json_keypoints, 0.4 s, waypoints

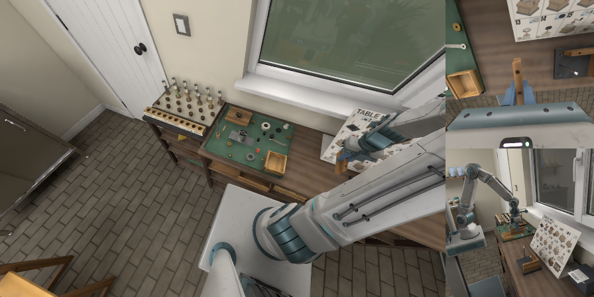R 426 -212 181, 0 1 -100, -8 -100 -1, 13. Base. Camera -14 173 755, 47 18 -87, 35 -94 0
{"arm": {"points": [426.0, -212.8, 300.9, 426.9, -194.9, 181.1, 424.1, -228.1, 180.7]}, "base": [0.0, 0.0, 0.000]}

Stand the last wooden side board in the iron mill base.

{"arm": {"points": [401.4, -382.9, 286.0, 401.8, -371.9, 166.1, 400.7, -392.2, 166.0]}}
